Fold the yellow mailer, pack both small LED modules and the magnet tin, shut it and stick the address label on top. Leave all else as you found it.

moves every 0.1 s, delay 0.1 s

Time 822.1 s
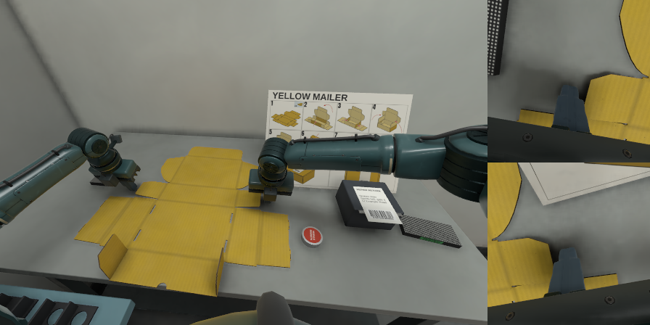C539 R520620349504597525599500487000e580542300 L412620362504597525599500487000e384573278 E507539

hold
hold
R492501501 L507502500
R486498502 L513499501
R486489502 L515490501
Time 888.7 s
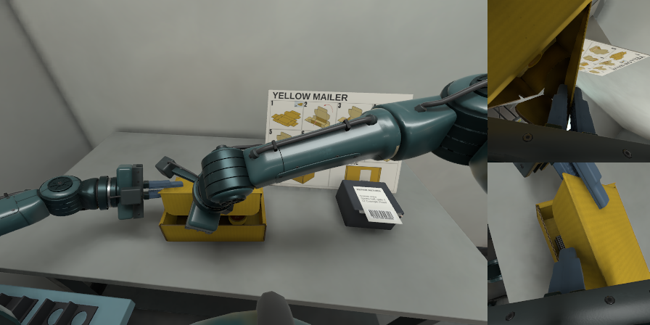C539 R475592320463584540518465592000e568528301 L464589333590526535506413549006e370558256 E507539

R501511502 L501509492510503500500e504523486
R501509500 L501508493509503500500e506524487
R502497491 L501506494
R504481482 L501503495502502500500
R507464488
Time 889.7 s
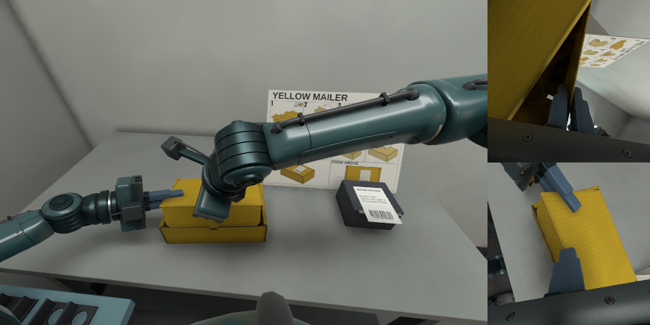C539 R481582321463584541518464591000e575522299 L464592330591520537506407535006e372569249 E507539

R507512510e506507500
hold
hold
hold
R500503500 L500500500500500500519
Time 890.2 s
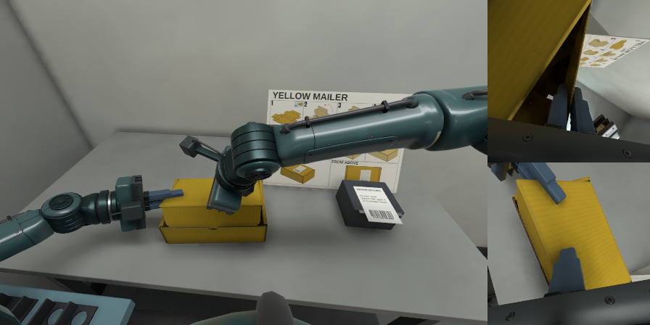C539 R484586326463584540518464591000e578525299 L464592330591520537506407535006e372569249 E507539

R501505499 L499500499
R501504499 L494498497e500501494
L488495495e500502487
L480492491500501500500e500504478
R500503499 L472490489e500503472
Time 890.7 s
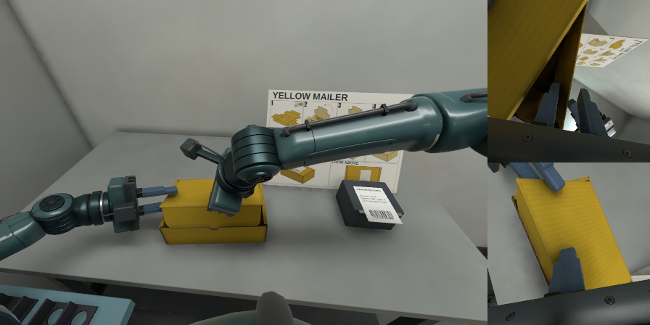C539 R484587326463583541518463591000e578525299 L461591329591520537507407535026e371569246 E507539

R501510497 L466488487
R501516495 L467489487
R500519495 L480493492
R500519496 L493497497
R500517497
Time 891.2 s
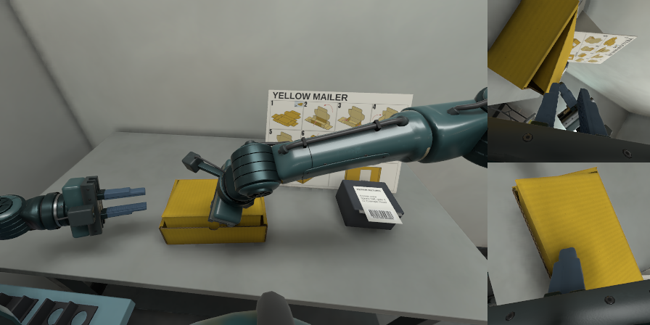C539 R484593324463584541518464591000e577528300 L446586323591521537507407535025e372570232 E507539

R500515498
R500513499
R500510500
R500507500
R500505500
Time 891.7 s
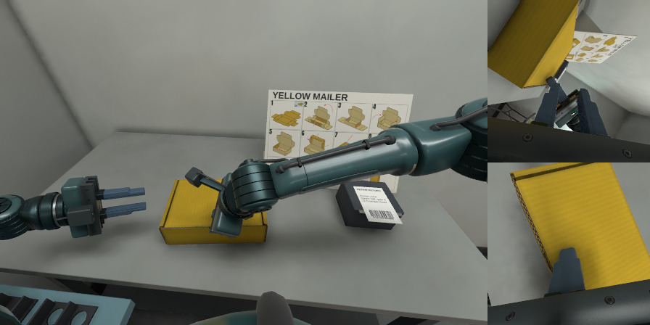C539 R484600323463584541518464591000e576533301 L446586323591520536507407535025e372570232 E507539

hold
hold
R512486498504499499534 L504502505493497501475
R526472495508499498500e525478490 L507502510486494503500
R539477493509499499500e536480484 L509502511483494504500
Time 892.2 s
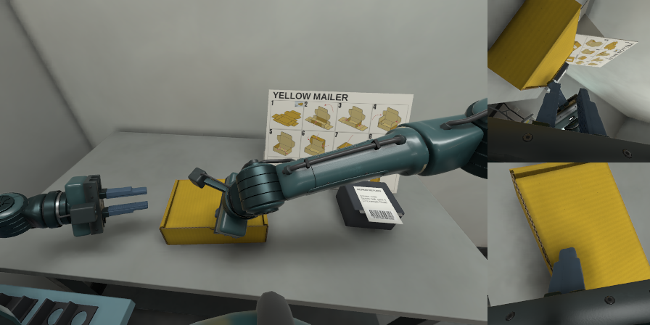C539 R488597323464582544517459590002e579533300 L448587324590524538507410542019e372568233 E507539

R547492493509499499500 L509502511483494503500
R551500496509499498500 L509502511483494503500
R551501499509498498500 L509502511483494503500
R550501501509498498500 L508503511483494503500
R550501503508499499500e546505461 L507502511483494504500
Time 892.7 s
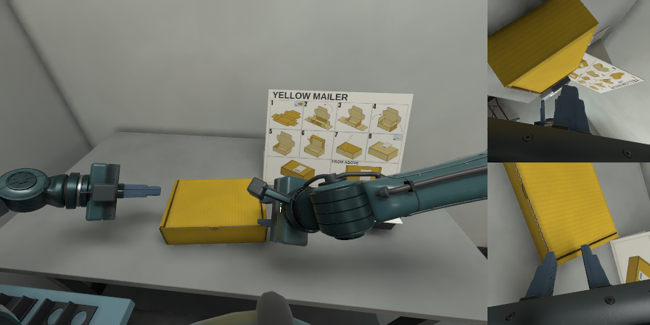C539 R514593320465574557513444582034e602529288 L452588330583542536506429570000e367551247 E507539

R551501504508499499500e544504455 L508502511483494504500
R551500504508499499500 L509502511483493503500
R550500502507499499500 L508503511483493503500
R551499500506500499500 L508502511483494503500
R550499497507500499500e528517434 L509502511484494503500
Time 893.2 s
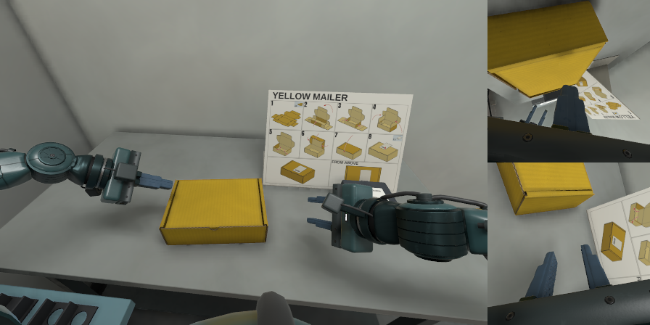C539 R542593321465566567510432573034e626533262 L457589336576559529500455589000e370535263 E507539

R549499495507499499500e521523430 L509502511484494503500
R550499492507499499500 L508502511483494503500
R549499490507500499500 L508502510484494503500
R548499487507500499500 L505501506491496502500
R548499484507499499500 L501501502497499501500
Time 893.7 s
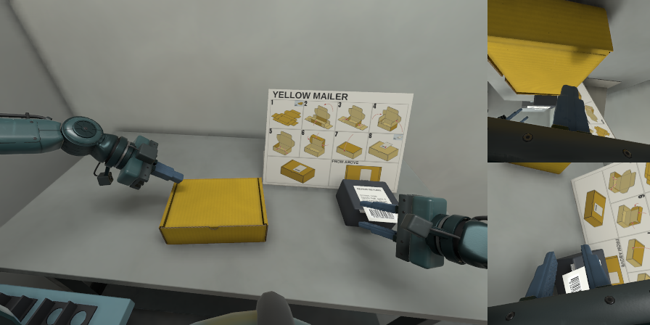C539 R570592316466558574508423564034e635543223 L461590342569570517492484598000e380521278 E507539

R545499484506500499500
R542501486504500499500
R530509497
R515521512
R503522515
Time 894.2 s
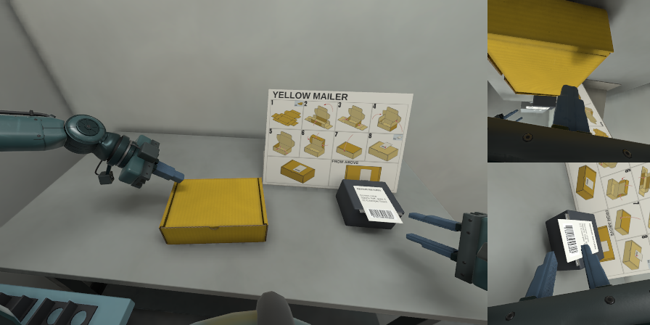C539 R590595311466553577506419559034e630545199 L461590342569570517492485598000e381520280 E507539

R500511507
R499502501
hold
R500500500
hold
